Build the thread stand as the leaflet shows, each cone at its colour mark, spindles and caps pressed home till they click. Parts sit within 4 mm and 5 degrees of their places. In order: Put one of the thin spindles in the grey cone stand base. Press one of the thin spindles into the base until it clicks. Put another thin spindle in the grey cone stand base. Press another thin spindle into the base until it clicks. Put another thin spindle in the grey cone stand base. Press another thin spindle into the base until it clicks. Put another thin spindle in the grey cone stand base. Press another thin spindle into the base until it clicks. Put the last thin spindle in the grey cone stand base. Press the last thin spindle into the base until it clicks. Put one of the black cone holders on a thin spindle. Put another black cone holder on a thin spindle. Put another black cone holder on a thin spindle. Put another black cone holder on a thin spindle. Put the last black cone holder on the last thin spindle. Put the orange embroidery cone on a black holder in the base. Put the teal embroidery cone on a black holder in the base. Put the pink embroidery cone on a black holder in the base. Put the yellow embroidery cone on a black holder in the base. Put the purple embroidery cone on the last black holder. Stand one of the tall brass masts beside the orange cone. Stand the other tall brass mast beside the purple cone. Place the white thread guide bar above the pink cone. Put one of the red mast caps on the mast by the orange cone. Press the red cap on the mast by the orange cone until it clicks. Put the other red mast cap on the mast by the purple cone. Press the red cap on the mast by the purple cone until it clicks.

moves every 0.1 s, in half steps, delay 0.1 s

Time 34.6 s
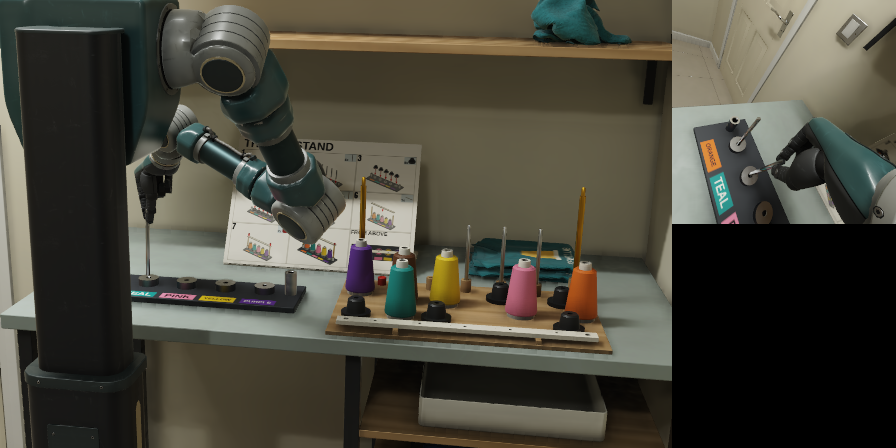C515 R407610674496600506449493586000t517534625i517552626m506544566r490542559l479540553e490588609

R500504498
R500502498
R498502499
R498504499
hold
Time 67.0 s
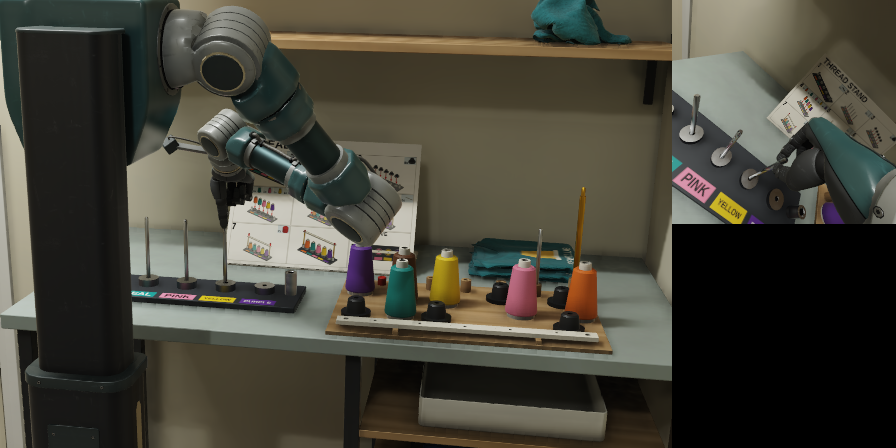C515 R446611670500600507499493600000t515536624i516554626m506544563r490542557l478542551e512584595

R498502499
R498504499
hold
R498502499
R498502499
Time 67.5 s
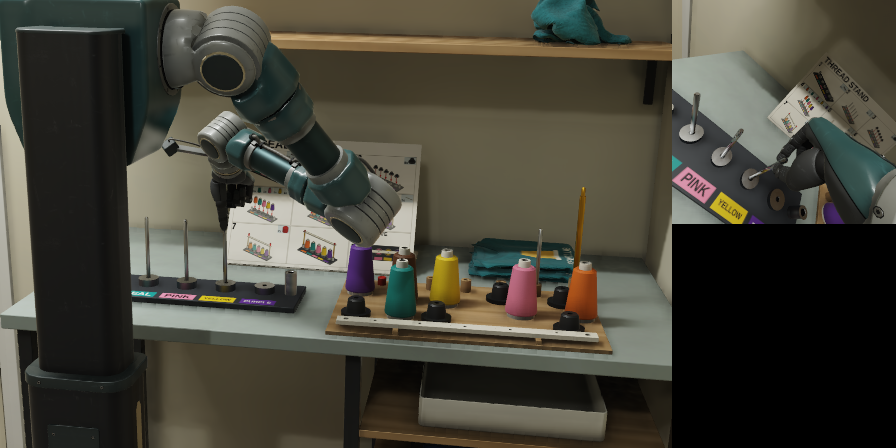C515 R446612670500600507499493600000t515536624i516554626m506544563r490542556l478542551e512584594

R497504497
R497504497
R499506496
R499508496t503511497m500501499r500501499l500500499
R499510496
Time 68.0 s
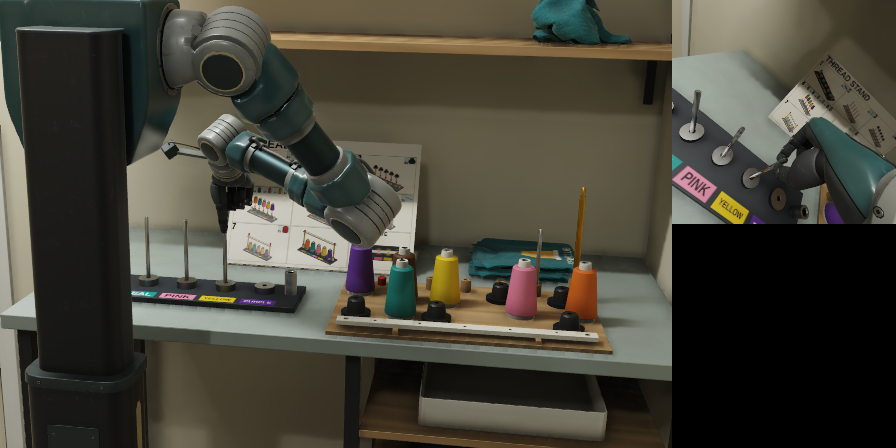C515 R446613670500600507499493600000t515536624i516554626m506544563r490542556l478542551e512584594

R497506497
hold
R498500499
hold
hold
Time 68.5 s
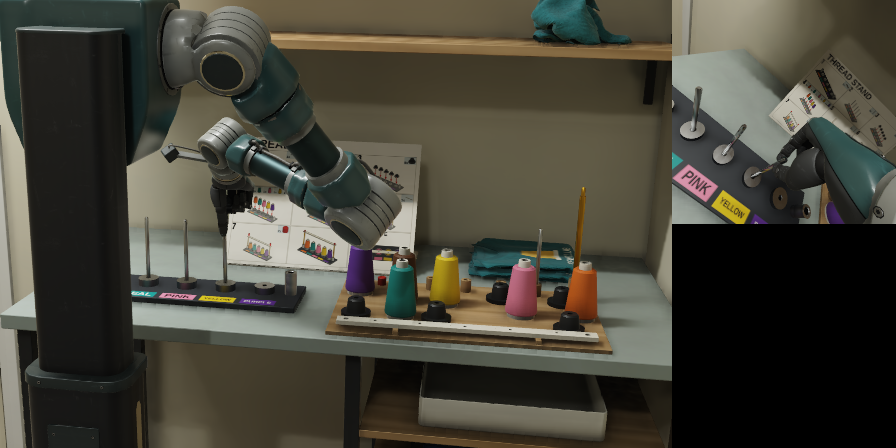C515 R446614670500600507499493600000t516536624i516554626m506545562r490543556l478542551e512585593

R498502499t501506498i501494498
Rt499500500i500499500
Rt500499500i500501500
Rt500498500i500501500
Rt501498500i500502500
Rt501497500i500503500
Rt500492500i499510499m500499504r500499504l500499503
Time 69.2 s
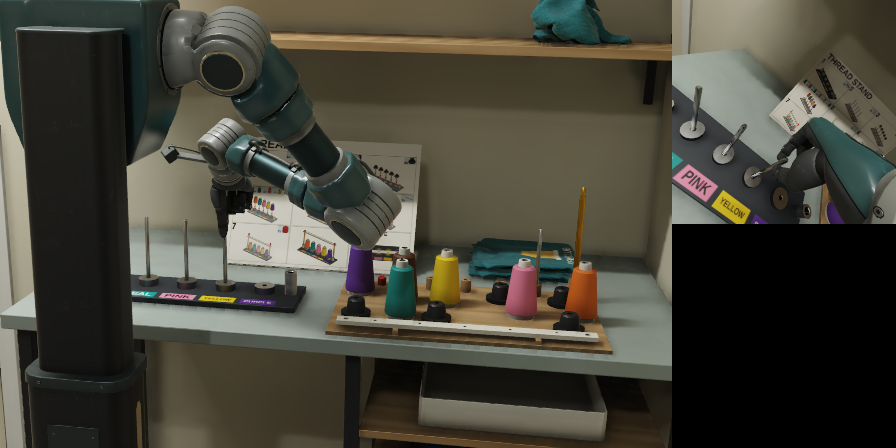C515 R446615670500600507499493600003t516533625i516556626m506545562r490543556l478542551e512585593

Rt499488500i499515500m500500505
Rt499489500i499515500m500499504r500498507l501498506
Rt499494500m500498505l501499503
Rm500498505r500500504
Rm500500506r500500502l500500502
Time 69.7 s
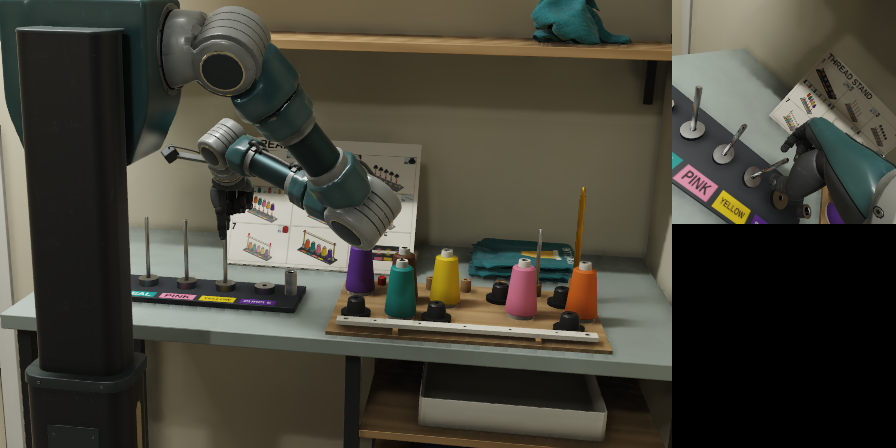C515 R446615670500600507499493600023t515521625i515573626m506543569r490540563l478540556e512585593

Rr500500502
R494500493
R487500487m500500501r500500502l501500502
R484502485
R487506491
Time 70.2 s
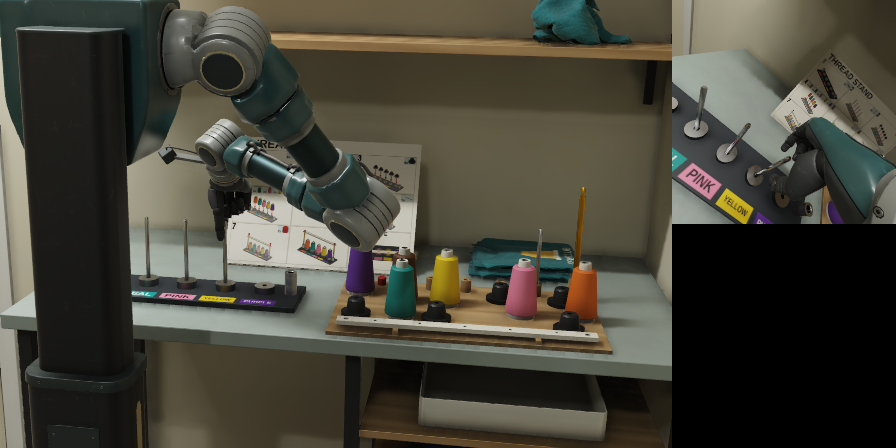C515 R444615668500600507499493600024t515520625i515574626m506544574r490541566l479539559e511585593

R495510495
R498512499
R500514498
R499518496
R499520496
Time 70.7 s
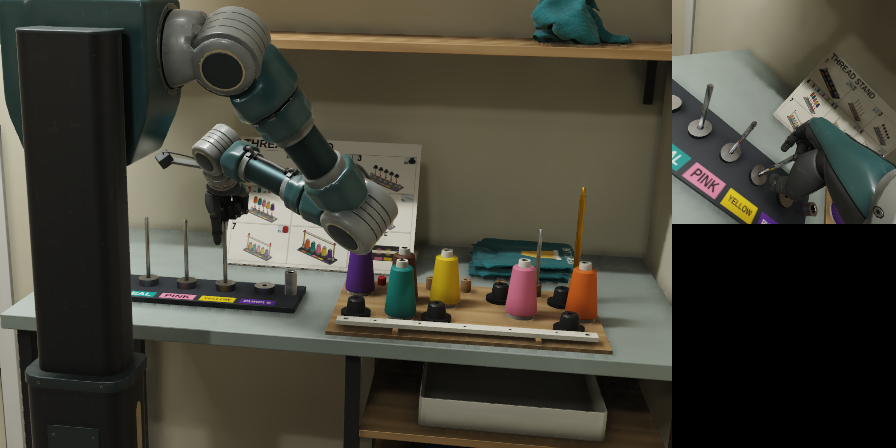C515 R443617668500600508499492600023t515520625i515574626m506543572r490541566l479540559e510586592

hold
hold
Rm499501504
Rm499501505
R499506494t500501500i500499500
R499490494m500501506
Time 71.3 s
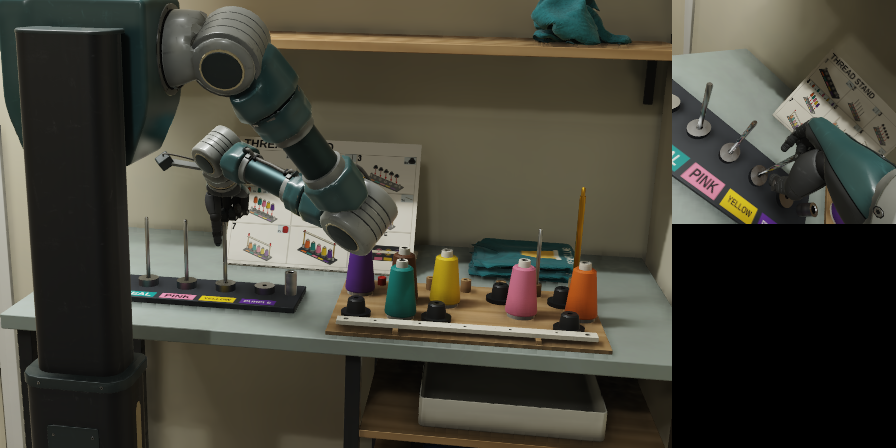C515 R444617668500600508499492600024t515520625i515574626m506544571r490541566l479540559e510586591

R499472496m500500505e507490513
R498452499m500500503e507486521
R501450498500502500500m500499499
R510464498500504500500
R527476500500508500500m500500498
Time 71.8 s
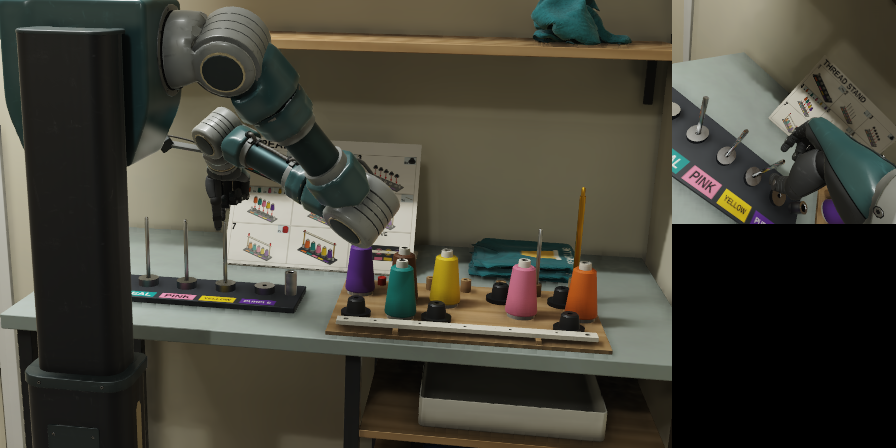C515 R444608668500600507500493600022t515521625i515573626m506544576r490541566l479540559e511584595

R548482503500510500500
R571484505500512500500
R590484505500514500500
R601486502500514500500e564456458
R605488499500516502500e564450452
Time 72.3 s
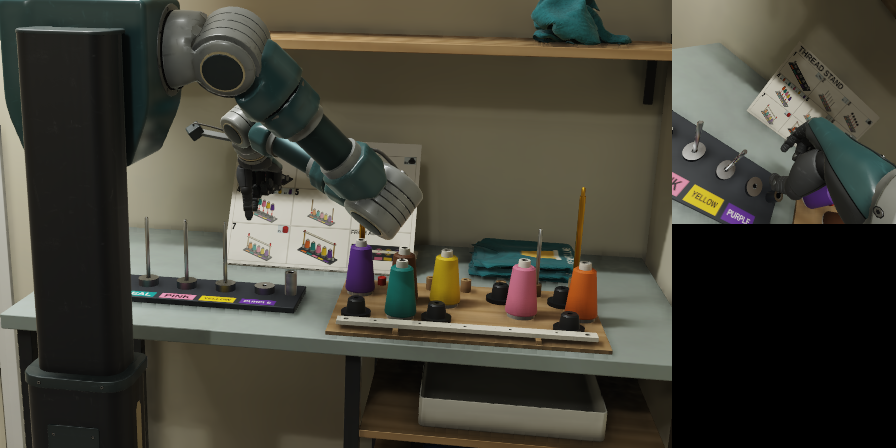C515 R462604669500600507510493599022t515521625i516573626m506544575r490541566l479540559e520579590

R604490497500516502500e560448449
R603494494500516500500
R605498491500518498500
R606500489500518500500
R607502491500518500500
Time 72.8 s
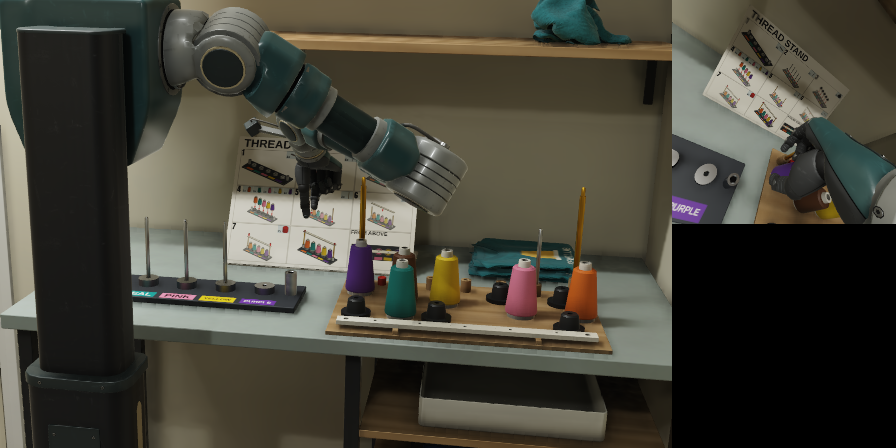C515 R491602667501600507525493596022t515521625i516573626m506544575r490541566l479540559e535566577

R605502493502520500500
R604502497501520498500e530442464
R605502501500520498500
R606500505500520500500
R603500510500518500500
